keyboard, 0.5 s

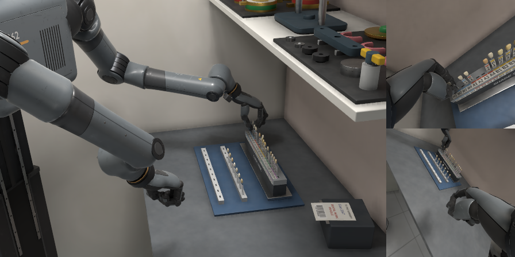R -94 647 882, 1 100 0, 78 0 62, 0, tips 36 77 95, 30 110 121, 6 41 65, -13 37 59. L 183 702 1433, 5 100 1, -98 5 -20, 8, tips 23 -40 122, 24 -54 123, 6 -76 125, -15 -76 121. Base. Camera 804, -2 44 90, 100 4 0

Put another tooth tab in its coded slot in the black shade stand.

L> z23 thumb 0 35 8 index 2 -21 6
